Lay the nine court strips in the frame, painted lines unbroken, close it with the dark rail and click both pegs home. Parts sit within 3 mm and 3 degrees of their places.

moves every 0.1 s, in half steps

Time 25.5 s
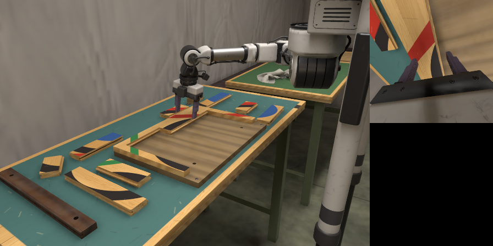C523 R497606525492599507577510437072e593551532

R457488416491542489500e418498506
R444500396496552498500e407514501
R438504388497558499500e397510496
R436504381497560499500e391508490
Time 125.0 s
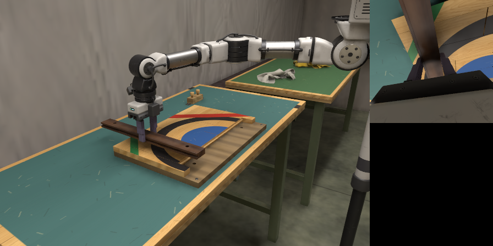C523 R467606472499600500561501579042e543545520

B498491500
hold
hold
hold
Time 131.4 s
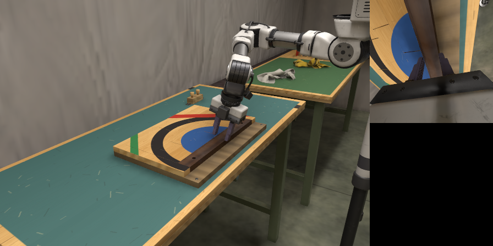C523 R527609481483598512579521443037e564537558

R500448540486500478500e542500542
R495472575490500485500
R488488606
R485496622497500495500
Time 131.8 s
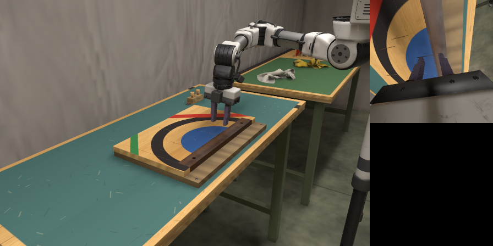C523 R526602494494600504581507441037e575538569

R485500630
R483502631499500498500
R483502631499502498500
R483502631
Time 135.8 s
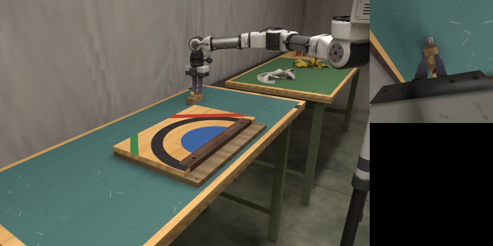C523 R512611614500600500580500441018e596546582

R500488500
R500470500
R500446500
R501426497
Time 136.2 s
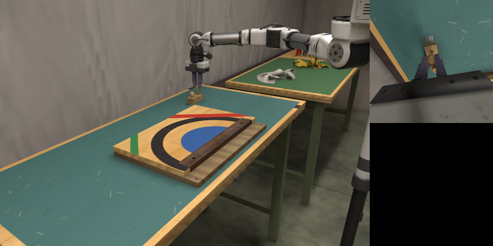C523 R512604614500600500580500441018e596543582

R507426478
R519444449
R533470419e556486520
R542488393
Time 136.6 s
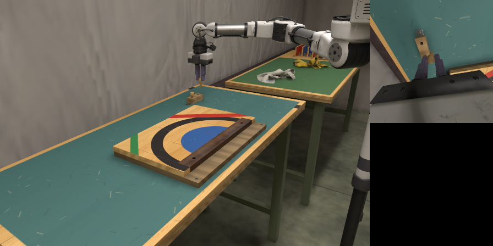C523 R517594602500600501580500441018e603537584

R547500375
R550504369
R552504368
R550502369
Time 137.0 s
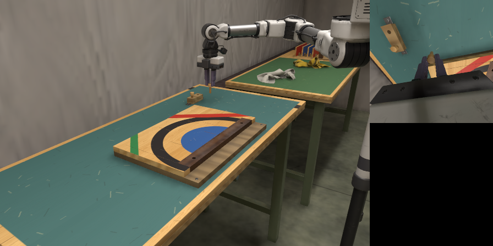C523 R527594576500600501580501441018e615536587

R550502369
R549502367
R551502366
R549502367
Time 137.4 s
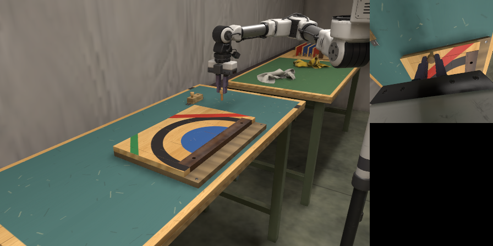C523 R537594550500600501580501441018e618534587

R549502367
R549502367
R548504373
R546510381e450506490
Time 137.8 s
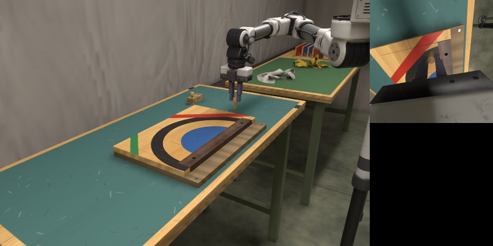C523 R547595525500600501580500441018e613532586

R535522408e453512490
R522534442
R508534473
R503520491
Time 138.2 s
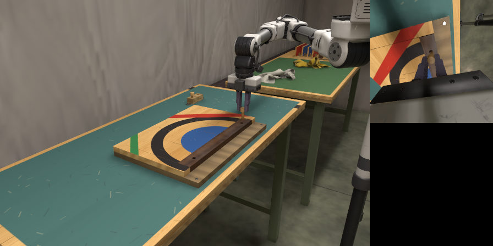C523 R551601514501600500580500441018e606534584

hold
hold
hold
R496510501502500503500
R493520500503500505500
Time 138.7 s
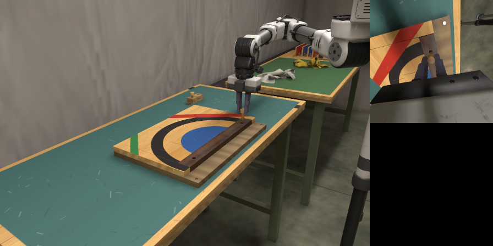C523 R550601514500600501580501441018e605535584

R494528499
R497528499
R500528500
R502526499
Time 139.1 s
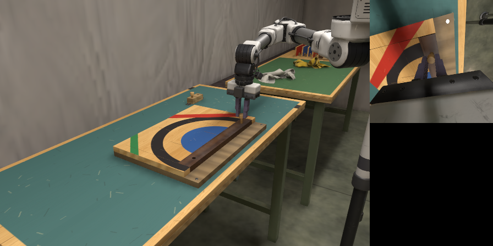C523 R550607514498600502580502441019e604537584

R500526500
R500526500
R500526500
R498528501
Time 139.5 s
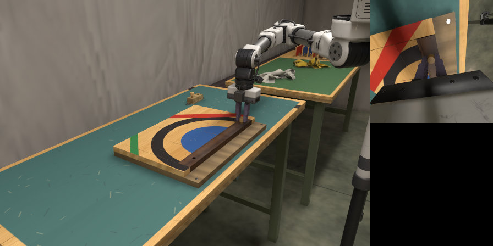C523 R550611514498600502580502441018e604539584

R498520501
hold
hold
R499504498
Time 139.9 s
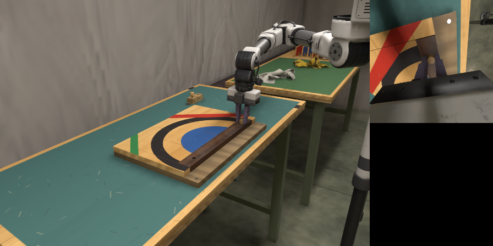C523 R550612513498600502580502441018e603540584

R499500498
R498498497
hold
hold
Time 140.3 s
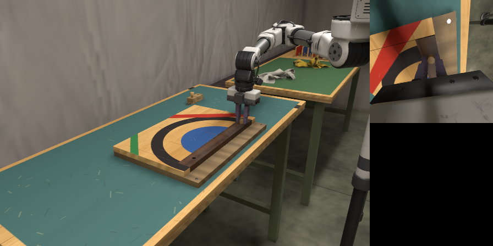C523 R550612513499600502580502440018e603540584

R500500500
hold
R500500500500500500500
hold
R500500500
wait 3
R500500500500500500518
hold
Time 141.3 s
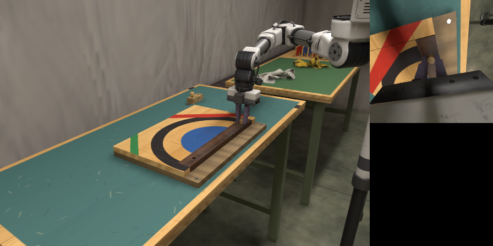C523 R550612513499600502580502441018e603539584

hold
hold
hold
hold
R500496500
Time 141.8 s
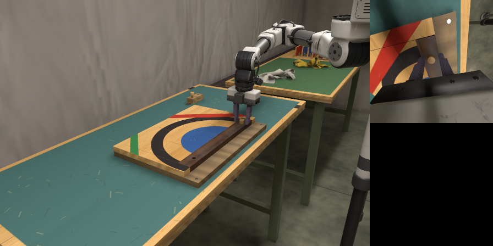C523 R550612513499600502580502441036e603539584

R500476500497500499500
R498458504
R490450521499500498500
R476456544499500498500
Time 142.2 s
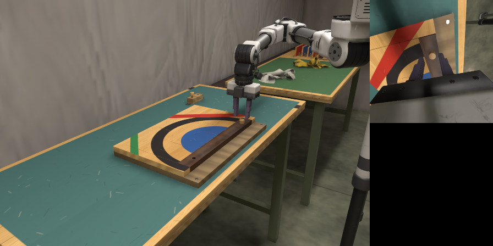C523 R549605515499600501580501441036e605536585

R460474574
R448492599499500498500
R443502614
R443502617
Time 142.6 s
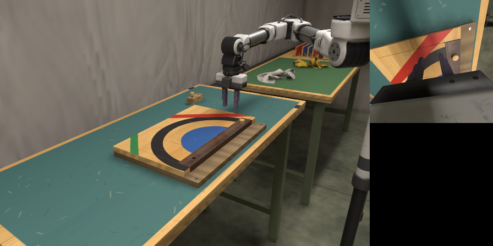C523 R540602533500600500580500441036e612535586

R443502617
R440500616
R440502616e493514500
R440502616
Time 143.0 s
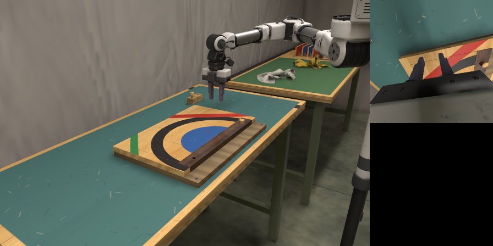C523 R528602556500600500580499441036e612537587

R439502614
R439500614
R440500616
R442500615
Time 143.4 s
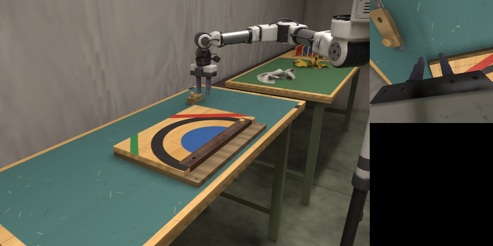C523 R516602580500600499580499441036e606539585

R441502611
R444502601
R458502578
R472500552
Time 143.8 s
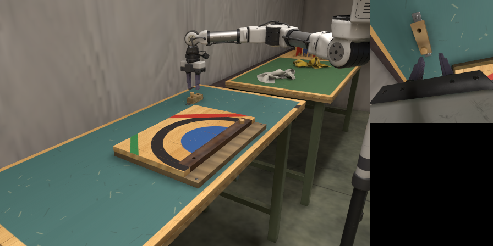C523 R506602600500600499580499441036e594541581

R486500526502500499500
hold
hold
hold
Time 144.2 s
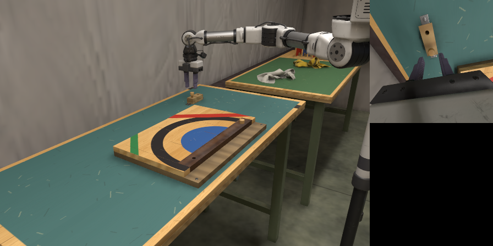C523 R505602603501600500580499441036e591541579

R500502500
R501512502
R504524502501500502500
R504530502
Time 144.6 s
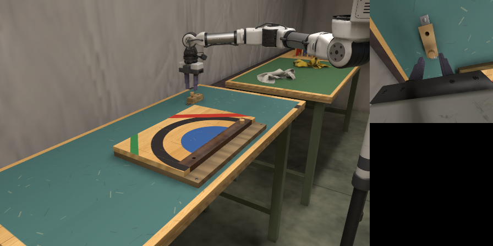C523 R505605604500600500580500440036e591542579

R501532502
R500528500
R500524500
R500514500
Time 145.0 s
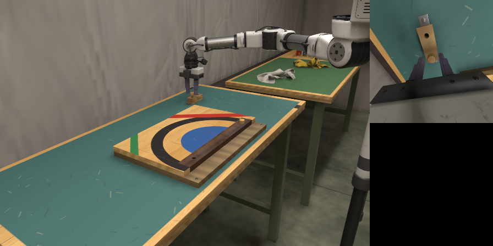C523 R505611604500600500580500441036e592545579

hold
hold
hold
R500500500500500500464
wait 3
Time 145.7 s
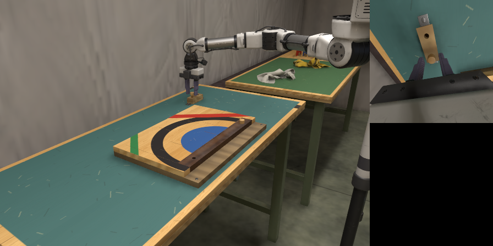C523 R505611604500600500580500441033e592545579

hold
hold
hold
hold
R500490500
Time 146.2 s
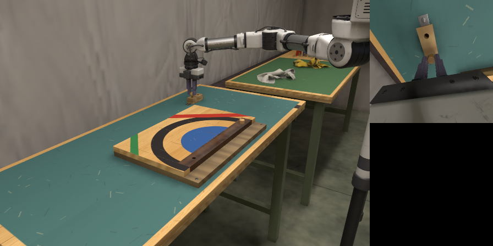C523 R505611604500600500580500441018e592545579

R500472500
R499450496
R501436487
R501442461
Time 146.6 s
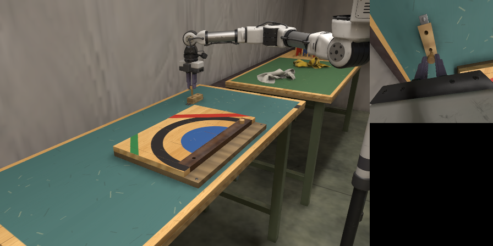C523 R505601602500600500580501441018e592541580

R499464426
R499486393
R497496372
R499500364
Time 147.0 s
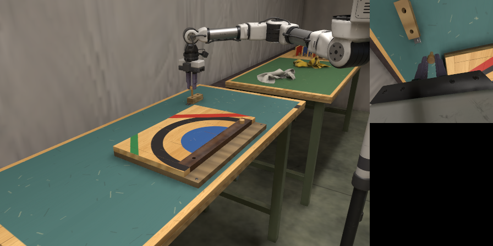C523 R505598580500600501580501441018e595537581

R500502361
R501502363
R498500362
R498500362e467504483
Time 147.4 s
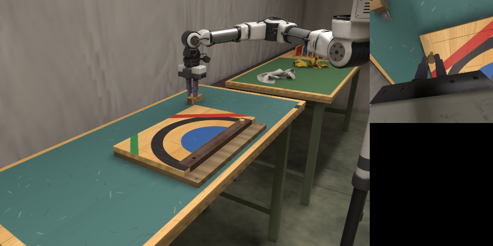C523 R505598553500600501580500440018e592536579

R499500364
R499502364
R499502364
R500502361
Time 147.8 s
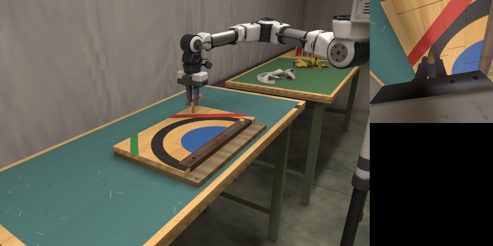C523 R505598525500600501580500441018e582536573

R499502364
R499500364
R499500364
R500500361
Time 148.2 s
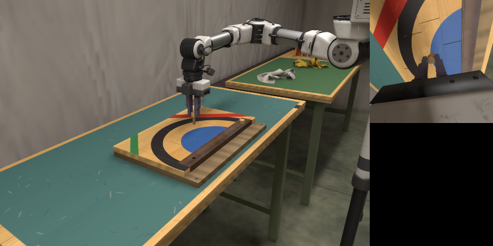C523 R504598498500600501580500440018e569535563

R499502364
R499502364498500501500
R499502364
R500500366
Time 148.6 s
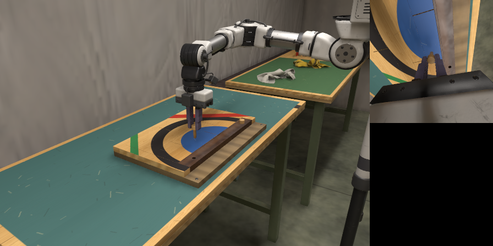C523 R504599470500600500580500440018e556535546

R500502369
R500506390
R499514422
R499514458
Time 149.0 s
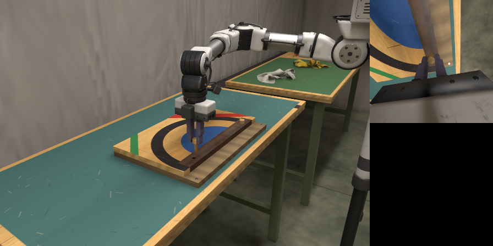C523 R504600450500600500580500440018e548536529

R499508484
hold
hold
R500500500
R500502500
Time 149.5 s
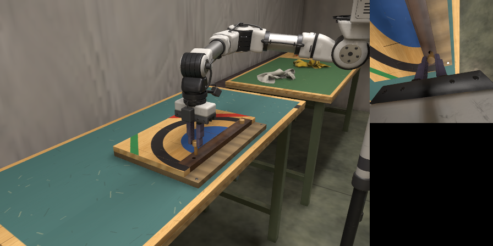C523 R504601449500600500580500440018e547536528

R496508501503500501500
R491516501504500502500
R491522501
R494526499
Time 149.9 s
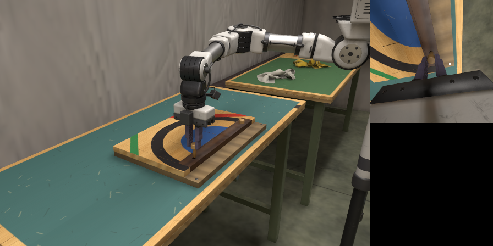C523 R503604449499600502580502440018e547537527

R499526498
R502524499
R501522502
R501524502
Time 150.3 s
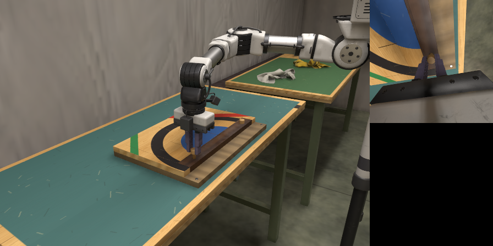C523 R503608449499600502580502440018e546539526

R500526500
R500526500
R500532500
R499536503
